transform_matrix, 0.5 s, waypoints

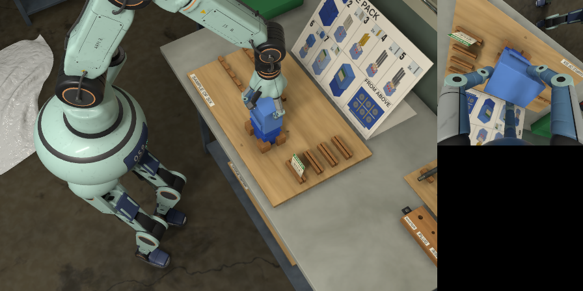R 423 157 988, 0 3 -100, -75 67 2, 64, tips 0 -40 146, 35 20 146, -35 20 146. Base. Camera 619 -594 2067, -22 47 -86, 94 34 -6
matrix: -0.666 -0.746 0.002 0.423 -0.746 0.666 0.028 0.157 -0.022 0.018 -1.000 0.988; gripper: 0.064; thumb: 0.000 -0.040 0.146; index: 0.035 0.020 0.146; middle: -0.035 0.020 0.146
base: 0.000 0.000 0.000

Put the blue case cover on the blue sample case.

matrix: -0.665 -0.746 0.009 0.422 -0.745 0.665 0.048 0.158 -0.041 0.025 -0.999 0.980; gripper: 0.049; thumb: 0.000 -0.027 0.143; index: 0.018 0.011 0.142; middle: -0.018 0.011 0.142
